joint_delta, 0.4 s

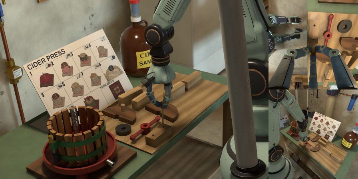R joints -5 4 137 0 30 32, 298 28 141, 1 1 -100, 89 -46 0, 11, tips 0 -12 146, 12 7 146, -13 7 146. Torso joints 270. Base. Camera -475 1050 865, 58 -67 -46, -78 -62 -8

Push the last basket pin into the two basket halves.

R427495392476621595489t500506497i491496495m508496496 B500500500
